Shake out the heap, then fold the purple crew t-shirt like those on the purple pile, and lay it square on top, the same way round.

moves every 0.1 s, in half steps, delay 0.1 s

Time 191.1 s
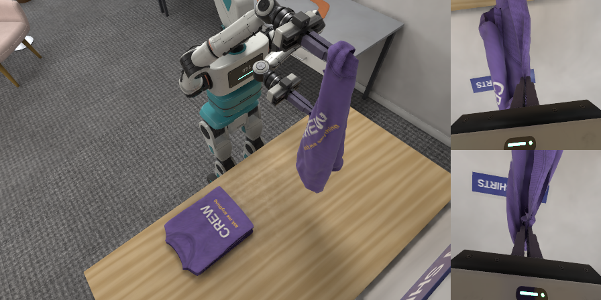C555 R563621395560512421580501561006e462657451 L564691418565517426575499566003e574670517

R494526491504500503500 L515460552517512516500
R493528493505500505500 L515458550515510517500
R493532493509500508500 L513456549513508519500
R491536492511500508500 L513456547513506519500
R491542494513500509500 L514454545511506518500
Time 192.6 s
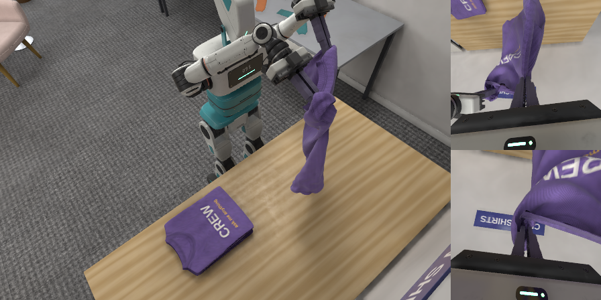C555 R557655390555542428579500561006e454663441 L574655452529564429583519552003e587661546

R500500500 L500500500
hold
L500500500
R500500500
hold
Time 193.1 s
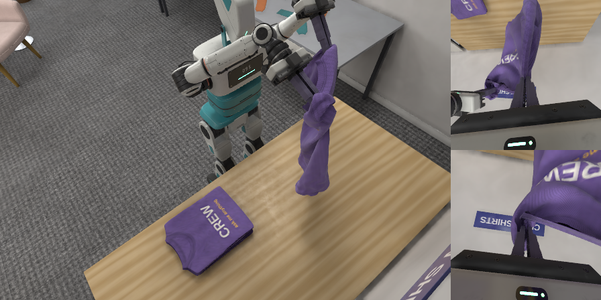C555 R557655390555542428579500561006e454664441 L574655452529564429583520552003e587661546

hold
hold
hold
hold
hold
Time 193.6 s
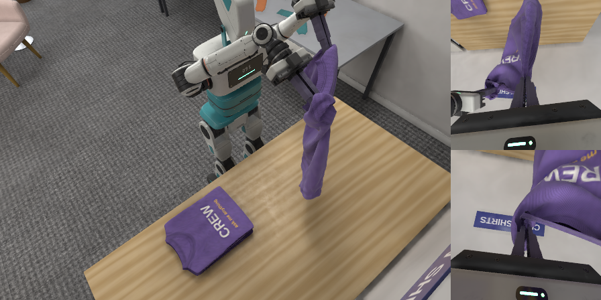C555 R557655390555542428579500561006e454664441 L574655452529564429583520552003e587661546

hold
hold
hold
hold
hold
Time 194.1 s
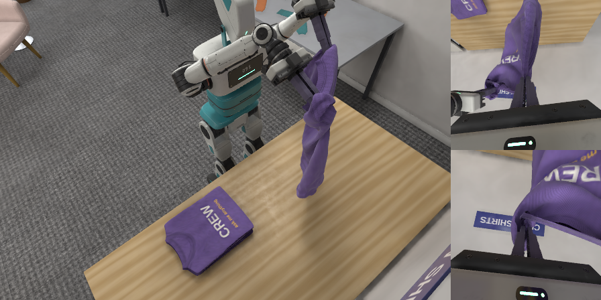C555 R557655390555542428579500561006e454664441 L574655452529564429583520552003e587661546

hold
hold
hold
hold
hold
